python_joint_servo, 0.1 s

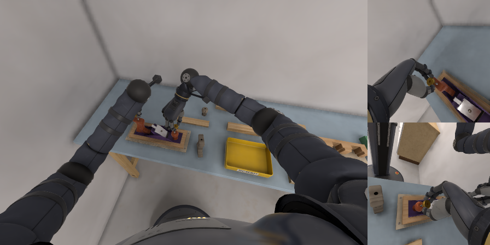R joints 56 18 -60 72 91 -90 -82, 499 -36 124, -1 0 -100, -60 80 0, 17, tips 15 29 124, 24 61 126, 6 62 125, -10 42 56, -22 41 51. L joints 40 12 -43 97 -2 -115 77, 564 133 170, 0 0 -100, -71 -71 0, 17, tips 15 -30 124, 24 -62 125, 7 -63 125, -10 -41 57, -22 -41 51. Torso joints 858. Base. Head -9 55. Camera 122 -11 679, 57 -9 -82, -16 -99 0
right.servo_j([0.971, 0.319, -1.053, 1.257, 1.583, -1.568, -1.430])
right.gripper.move(0.017)
right.move_thumb(0.015, 0.029, 0.124)
right.move_index(0.024, 0.061, 0.126)
right.move_middle(0.006, 0.062, 0.125)
right.move_ring(-0.010, 0.042, 0.056)
right.move_little(-0.022, 0.041, 0.051)
left.servo_j([0.700, 0.212, -0.755, 1.701, -0.040, -2.002, 1.351])
left.gripper.move(0.017)
left.move_thumb(0.015, -0.030, 0.124)
left.move_index(0.024, -0.062, 0.125)
left.move_middle(0.007, -0.063, 0.125)
left.move_ring(-0.010, -0.041, 0.057)
left.move_little(-0.022, -0.041, 0.051)
torso.move(0.858)
base.move(0.000, 0.000, 0.000)
head.move(-0.162, 0.953)

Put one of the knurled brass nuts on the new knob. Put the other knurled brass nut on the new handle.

right.servo_j([0.963, 0.304, -1.057, 1.247, 1.572, -1.553, -1.433])
right.gripper.move(0.003)
right.move_thumb(0.017, 0.043, 0.120)
right.move_index(0.023, 0.054, 0.123)
right.move_middle(0.006, 0.057, 0.123)
right.move_ring(-0.010, 0.041, 0.057)
right.move_little(-0.021, 0.041, 0.051)
left.servo_j([0.699, 0.212, -0.756, 1.703, -0.040, -2.002, 1.352])
left.gripper.move(0.003)
left.move_thumb(0.016, -0.043, 0.121)
left.move_index(0.023, -0.054, 0.123)
left.move_middle(0.006, -0.057, 0.123)
left.move_little(-0.021, -0.042, 0.051)
